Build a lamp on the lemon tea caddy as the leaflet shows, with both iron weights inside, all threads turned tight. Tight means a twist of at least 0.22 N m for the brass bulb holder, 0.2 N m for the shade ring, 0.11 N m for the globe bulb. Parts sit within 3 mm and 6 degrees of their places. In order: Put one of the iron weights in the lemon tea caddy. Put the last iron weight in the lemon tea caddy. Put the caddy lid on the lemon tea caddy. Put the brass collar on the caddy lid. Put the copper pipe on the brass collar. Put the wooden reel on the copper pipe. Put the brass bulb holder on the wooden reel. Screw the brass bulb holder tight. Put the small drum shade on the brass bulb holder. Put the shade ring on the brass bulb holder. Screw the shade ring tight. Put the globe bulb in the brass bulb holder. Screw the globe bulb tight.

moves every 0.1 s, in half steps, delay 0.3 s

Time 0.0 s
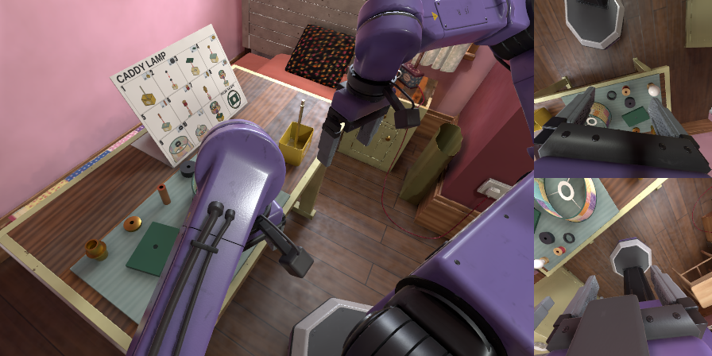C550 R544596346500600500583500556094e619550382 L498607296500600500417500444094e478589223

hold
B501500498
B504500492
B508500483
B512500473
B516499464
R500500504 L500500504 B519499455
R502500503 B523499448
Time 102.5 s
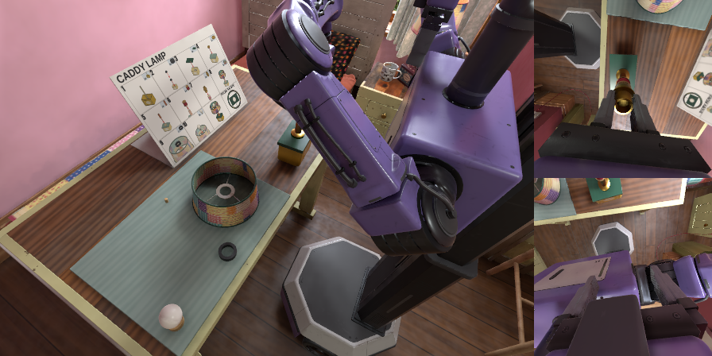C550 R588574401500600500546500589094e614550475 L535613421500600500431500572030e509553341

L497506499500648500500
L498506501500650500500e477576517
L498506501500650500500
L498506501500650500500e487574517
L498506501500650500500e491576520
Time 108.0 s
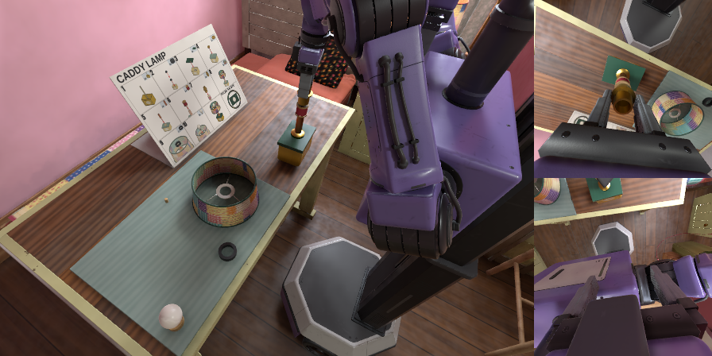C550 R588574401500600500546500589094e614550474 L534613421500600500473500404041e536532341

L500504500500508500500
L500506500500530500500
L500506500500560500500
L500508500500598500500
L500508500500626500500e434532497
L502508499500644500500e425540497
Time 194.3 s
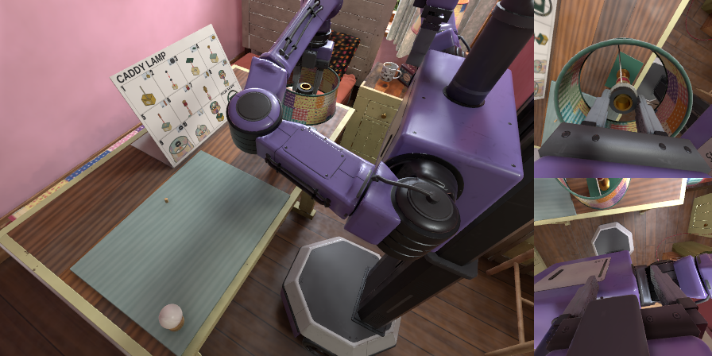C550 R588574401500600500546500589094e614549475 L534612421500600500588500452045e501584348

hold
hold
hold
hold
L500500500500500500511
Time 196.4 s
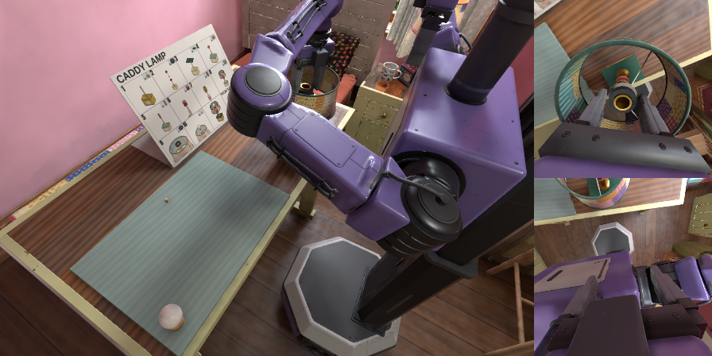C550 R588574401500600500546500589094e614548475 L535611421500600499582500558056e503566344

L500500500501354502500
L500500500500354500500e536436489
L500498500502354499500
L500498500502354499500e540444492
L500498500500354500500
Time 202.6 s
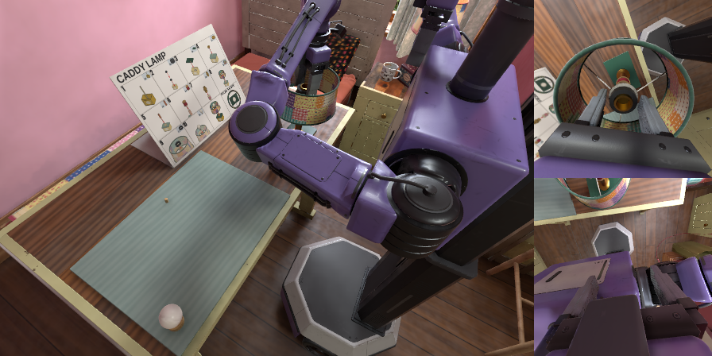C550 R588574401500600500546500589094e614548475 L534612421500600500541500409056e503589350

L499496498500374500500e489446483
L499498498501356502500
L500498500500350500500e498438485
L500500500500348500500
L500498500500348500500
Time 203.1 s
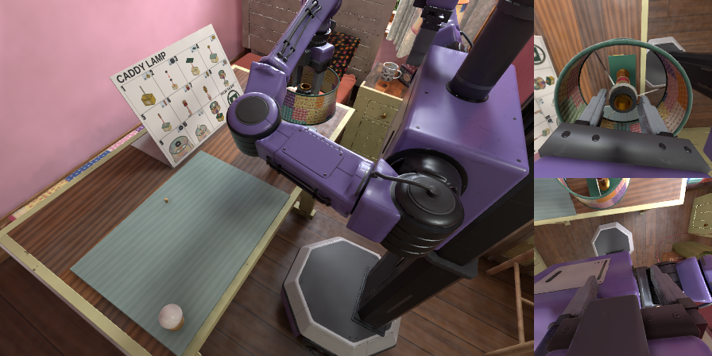C550 R588574401500600500546500589094e614547475 L534612421500600500583500444056e501581348

L500498500500348500500e509426480
L500498500500348500500
L500500500500348500500e516434485
L500500500500348500500
L500500500501348502500e525436487
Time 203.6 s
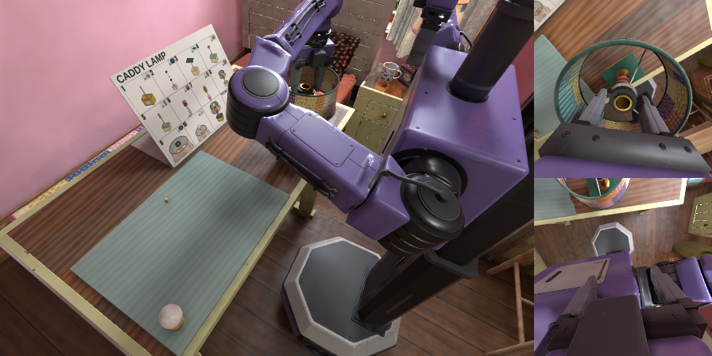C550 R588574401500600500546500589094e614548475 L534612421500600500588500547056e502566344

L500498500501350502500
L500498500500350500500
L500498500500350500500e540436492
L499500498500348500500
L499500498500348500500e546442495
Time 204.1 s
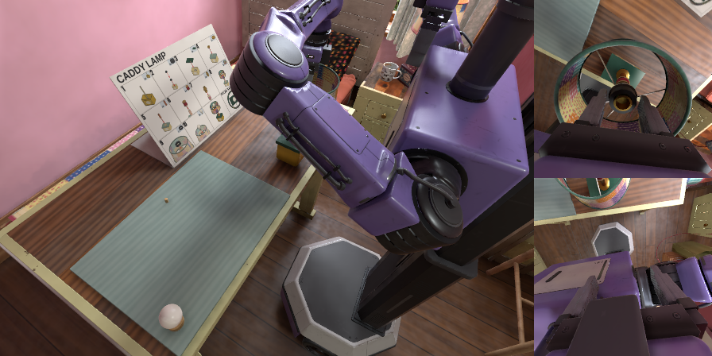C550 R588574401500600500546500589094e614548475 L535612421500600500500500600056e508552342

L499500498500348500500
L500498500500348500500e557446497
L500498500500348500500
L500498500500348500500
L500500500501348502500e570456503
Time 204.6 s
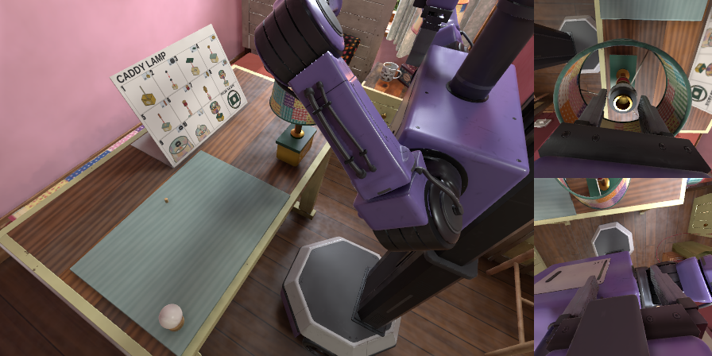C550 R588574401500600500546500589094e614547475 L534612421500600500412500548056e518539341

L500500500501350502500
L500500500500350500500e560472505
L498498501500354500500e538484504
L498498501500372500500e518494503
L500500500500400500500e504498500
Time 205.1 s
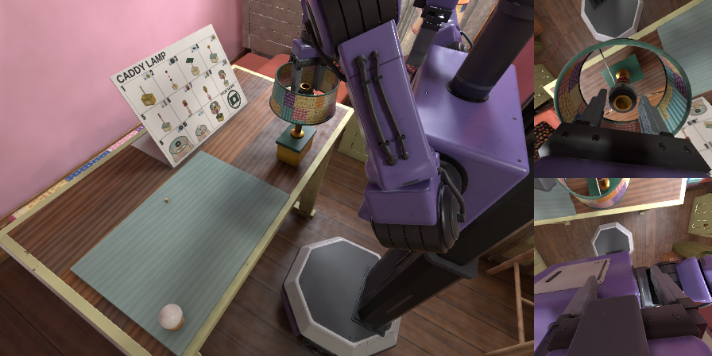C550 R588574401500600500546500589094e614548475 L535612421500600500417500445056e532530341

L499502498500438500500
L500504500500470500477e489504497
hold
L500502500
hold
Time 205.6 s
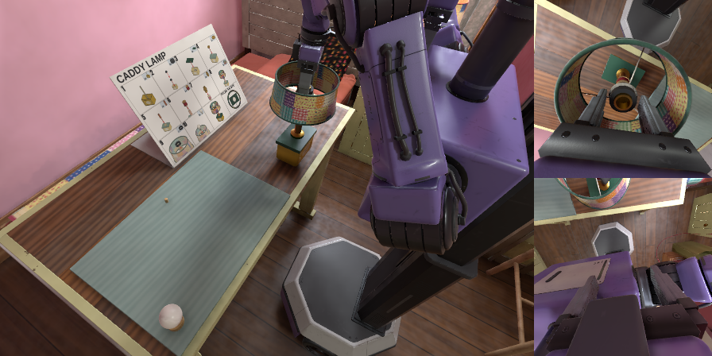C550 R588574401500600500546500589094e614548475 L534612421500600500477500403056e535530342

L500502500500504500500
L500504500500528500500
L500506500500560500500
L502506499500600500500e447526495
L502506499500628500500
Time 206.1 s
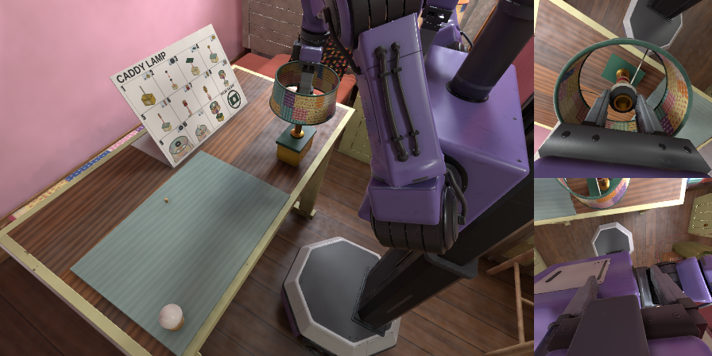C550 R588574401500600500546500589094e614548475 L534612421500600500479500402045e533530342

L500506500499644498500
L499506498499652498500e428550498
L501506497499654498500
L499506498499654498500e432560500
L499506498499654498500
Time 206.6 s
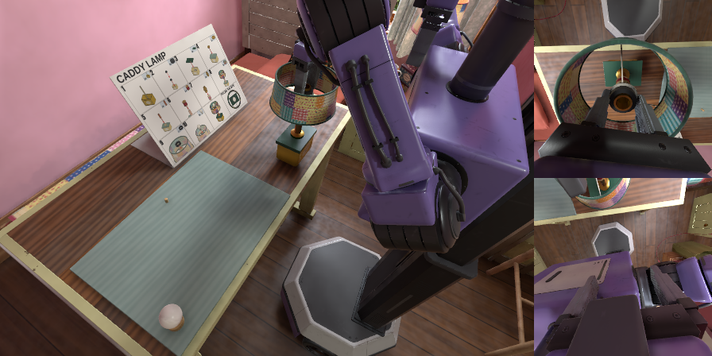C550 R588574401500600500546500589094e614548475 L534612421500600500418500443045e522536341

L499506498499654498500e445568506
L499506498500654500500
L499506498500654500500e453572508
L499506498500654500500
L499506498500652500500e464576513
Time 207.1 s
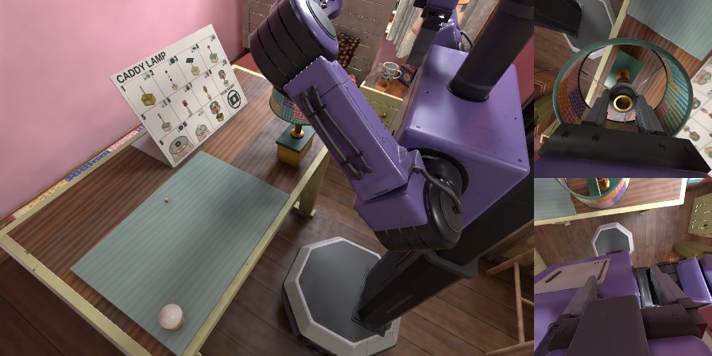C550 R588574401500600500546500589094e614548475 L535612421500600500411500546045e510548341

L499506498498652501500
L499506498498654501500e475578516
L497506499498654501500
L498506501500654500500e484580520
L498506501499654498500
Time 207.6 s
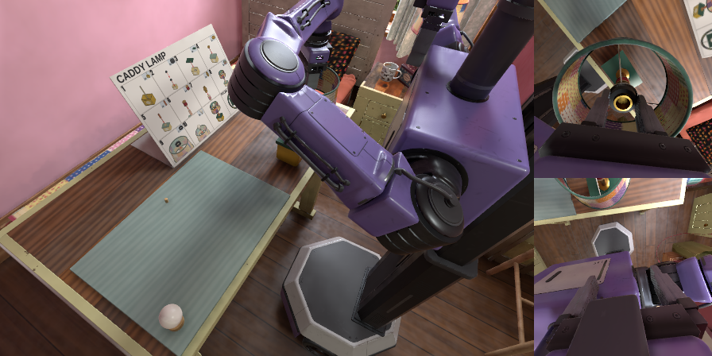C550 R588574401500600500546500589094e614548475 L535612421500600500498500600045e503562343

L498506501498654501500e495576518
L498506501498654501500
L498506501500654500500e502574518
L498506501500654500500
L498506501500654500500e504538510
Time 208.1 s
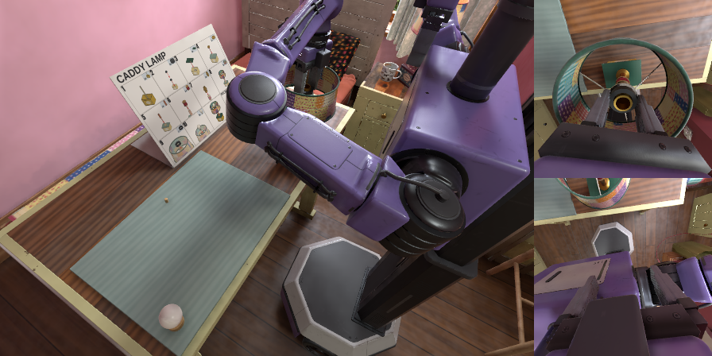C550 R588574401500600500546500589094e614548475 L535612421500600500587500549045e501577346

Re500498500 L500504500500654500500e503520505
L500504500500650500500
L500504500500630500500
L500502500500602500500
L500502500500564500500
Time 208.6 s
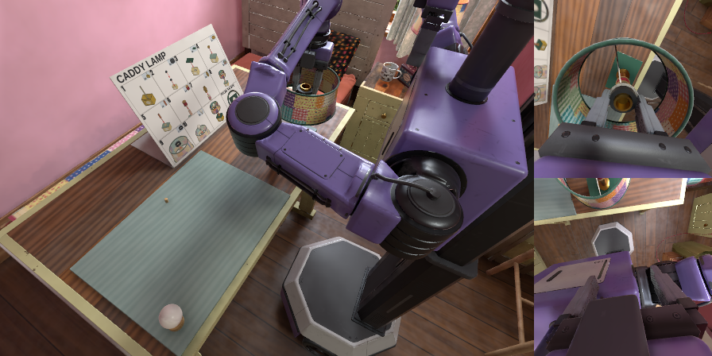C550 R588574401500600500546500589094e614548475 L534612421500600500584500446045e501584349

hold
hold
hold
hold
L500502500500502500511
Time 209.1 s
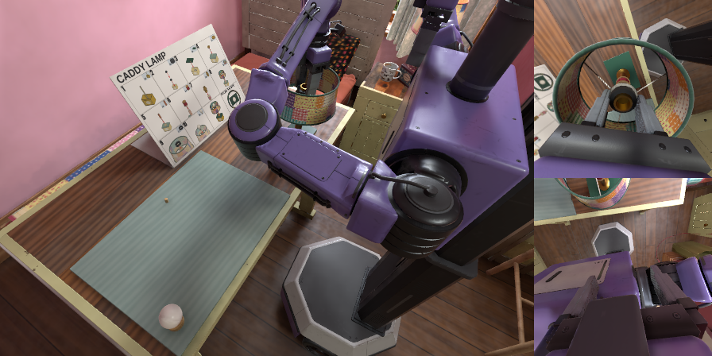C550 R588574401500600500546500589094e614548475 L534612421500600500542500409045e502589350

hold
hold
hold
L500498500500484500500
L500496500500458500500
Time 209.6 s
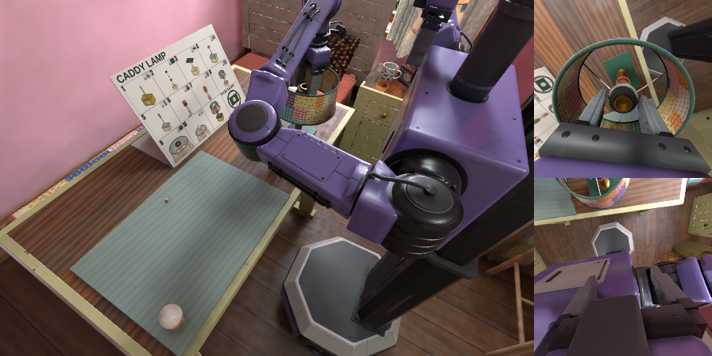C550 R588574401500600500546500589094e614548475 L534613421500600500541500409056e502589350

L500494500500420500500
L500496500500388500500e493454488
L500498500500366500500
L500500500500356500500
L500500500501352502500e499430479
L500498500501350502500
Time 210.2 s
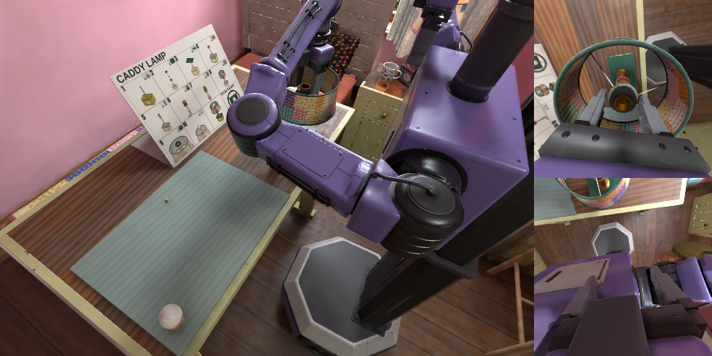C550 R588574401500600500546500589094e614547475 L534612421500600500577500436056e501582348

L500498500501350502500e507434481
L499498498502350499500
L499498498502350499500e513434483
L500500500502352499500
L500500500500352500500e524434490
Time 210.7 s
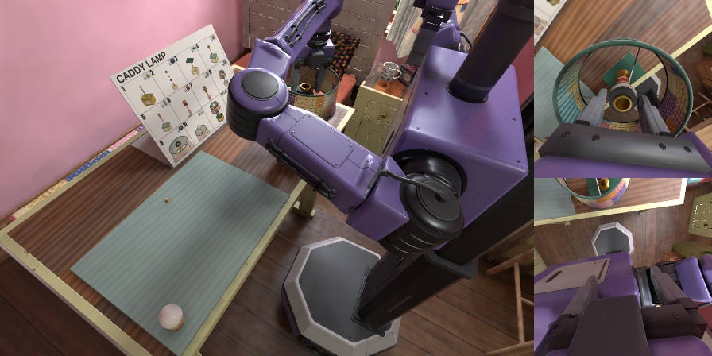C550 R588574401500600500546500589094e614548475 L535612421500600500594501535056e502567345

L500500500500352500500
L500498500500350500500e532436491
L500498500500350500500
L500498500500350500500e542438492
L500498500500352500500
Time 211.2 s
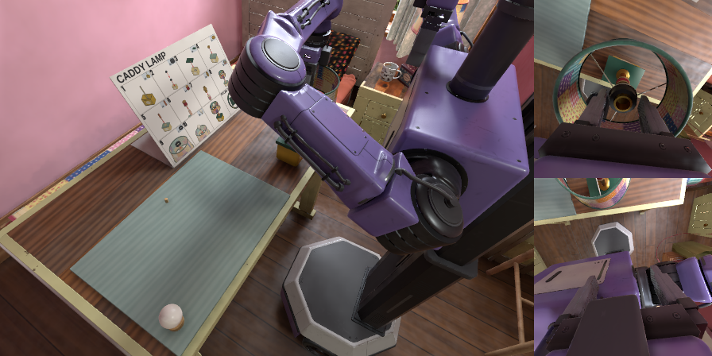C550 R588574401500600500546500589094e614547475 L534612421500600500515500599056e507553342

L500500500500352500500e551444494
L500500500500352500500
L499500498500350500500e558448499
L499498498500350500500
L499498498500350500500
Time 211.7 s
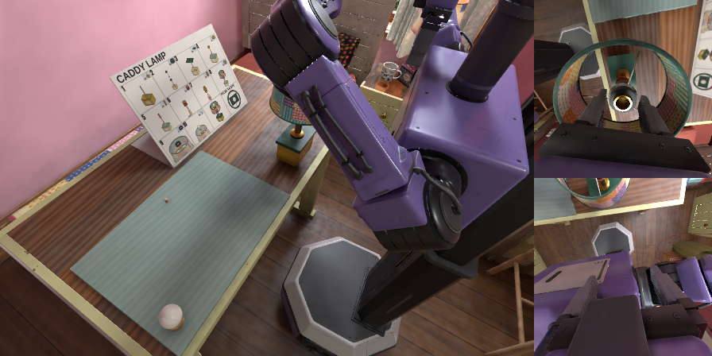C550 R588574401500600500546500589094e614548475 L535612421500600500421500562056e517541341

L500500500500352500500e569460504
L500500500500352500500
L500500500500352500500e555476505
L500498500500364500500e533486503
L500498500500386500500e513494501
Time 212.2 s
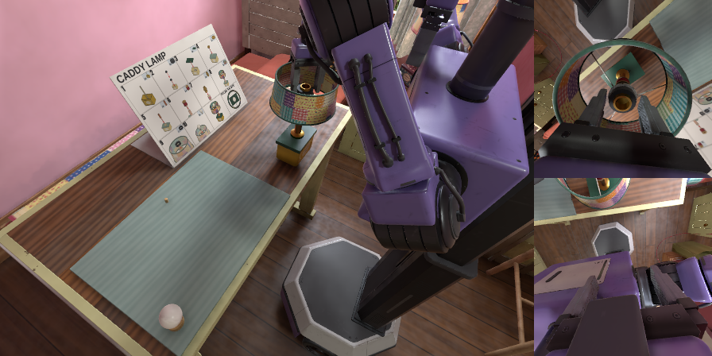C550 R588574401500600500546500589094e614548475 L534612421500600500408500461056e531531341

L500500500500420500500
L499504498500456500500
L500504500500482500477
hold
hold
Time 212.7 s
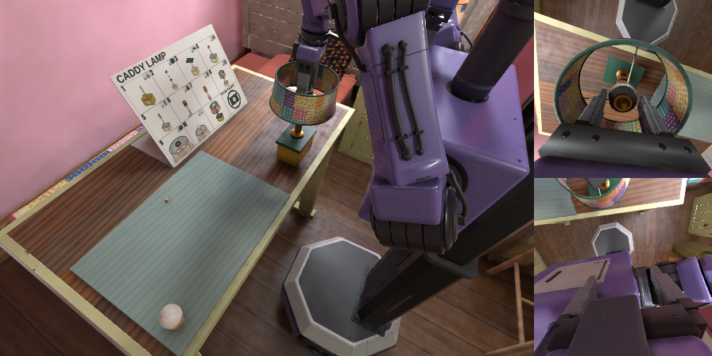C550 R588574401500600500546500589094e614547475 L534612421500600500467500406056e536529342

hold
L500502500500516500500
L500504500500542500500
L500504500500578500500e456518494
L500506500500612500500
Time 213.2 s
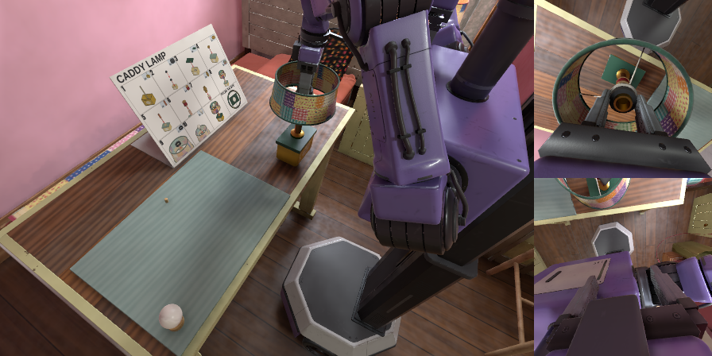C550 R588574401500600500546500589094e614547475 L534612421500600500470500405045e536529342

L500506500500634500500
L500506500500646500500e426542495
L500506500500650500500
L499506498499650498500
L499504498499650498500e434558501
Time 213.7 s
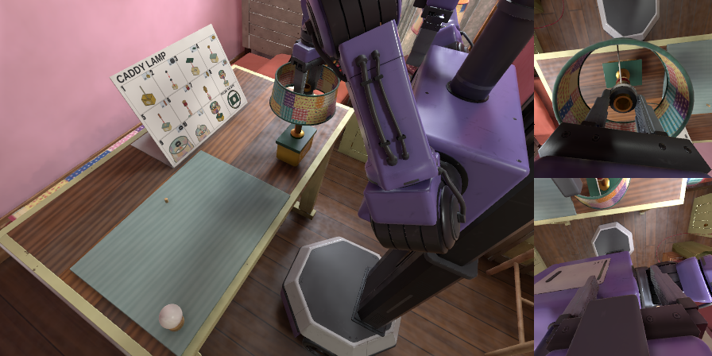C550 R588574401500600500546500589094e614548475 L534612421500600500414500449045e526534341

L499504498500650500500
L500504500500650500500e441566504
L499504498500650500500
L500504500500650500500e453570508
L500504500499650498500
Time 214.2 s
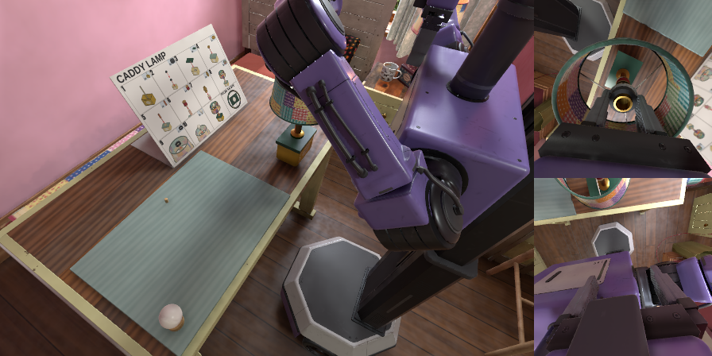C550 R588574401500600500546500589094e614548475 L535612421500600500413500550045e513545341

L500504500499650498500e463574512
L500504500499650498500
L500504500500652500500e472576515
L500504500500652500500
L500504500500650500500e482576516
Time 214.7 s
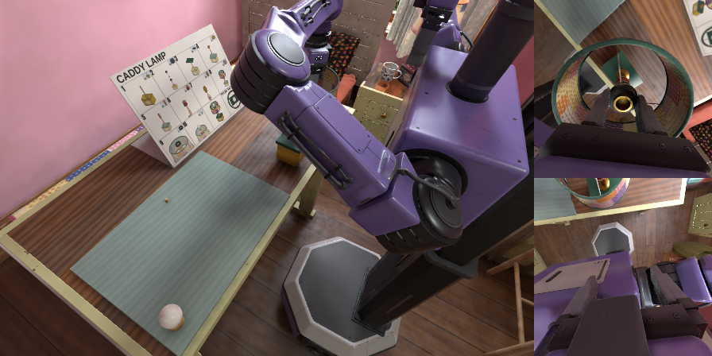C550 R588574401500600500546500589094e614547475 L535612421500600500500500600045e504558343

L500504500500650500500
L500504500500650500500e491572515
L500504500500650500500e497574521
L500504500498638501500
L498504501500616500500
